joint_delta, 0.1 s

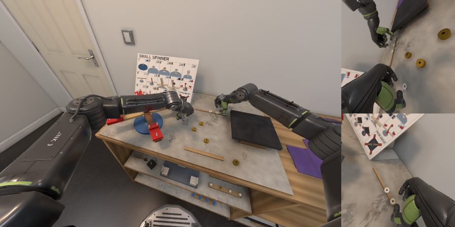R joints 79 44 -82 72 72 -51 17, 646 -265 44, 0 1 -100, 97 25 0, 15, tips 17 26 106, 17 68 108, 6 43 74, -10 40 66, -21 39 60. L joints 85 14 -96 80 62 -47 11, 582 -47 35, 26 15 -95, -50 87 0, 15, tips 17 -26 106, 17 -69 108, 6 -43 74, -10 -40 66, -21 -39 59. Torso joints 384. Base. Head 3 44. Camera 107 3 517, 72 4 -69, 5 -100 0

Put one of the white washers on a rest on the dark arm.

R496499500498498504500501t500500500i500500500m500500499l500500500 L496499499498497502500499t500500500i500501500m500500500r500500500l500500500 B500500500
